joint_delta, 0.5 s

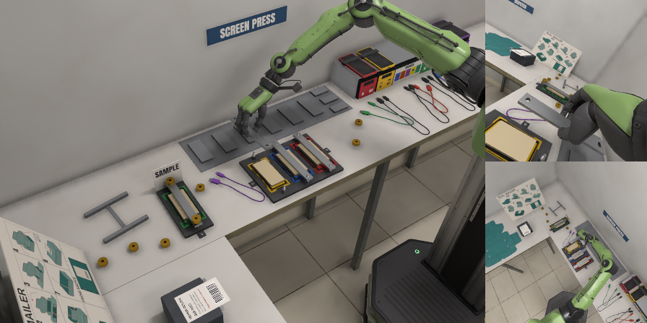R joints -39 110 80 16 113, 533 -524 145, 20 12 -97, 98 1 20, 18, tips 15 31 124, 24 64 125, 6 65 125, -10 42 56. Torso joints 656. Base. Camera 1148 434 1128, -37 -61 -70, -85 53 -1

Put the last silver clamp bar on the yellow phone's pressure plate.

R399599617347582485t503526490i498486495m500486494r499501499 B500500500
